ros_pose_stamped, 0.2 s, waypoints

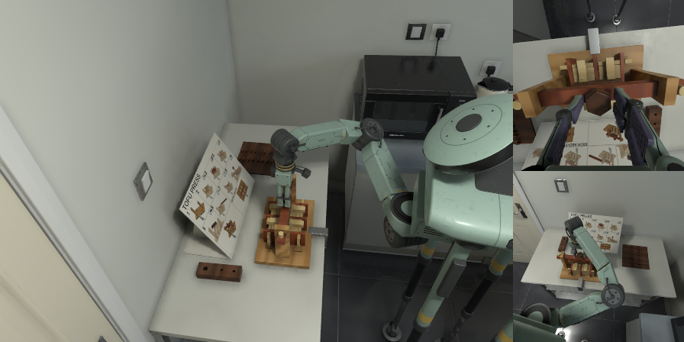R 636 -32 211, 0 1 -100, -7 100 1, 50. Base. Camera 368 864 1227, 28 -67 -69, -94 -32 -7
pose: {position: {x: 0.6359, y: -0.0321, z: 0.2107}, orientation: {x: 0.033, y: -0.999, z: -0.004, w: 0.001}}
gripper: {position: 0.0498}
base: {forward: 0.0000, left: 0.0000, turn_left: 0.000}

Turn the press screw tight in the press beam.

pose: {position: {x: 0.6363, y: -0.0325, z: 0.2107}, orientation: {x: 0.100, y: -0.995, z: -0.002, w: -0.002}}
gripper: {position: 0.0269}
base: {forward: -0.0004, left: 0.0004, turn_left: 0.000}
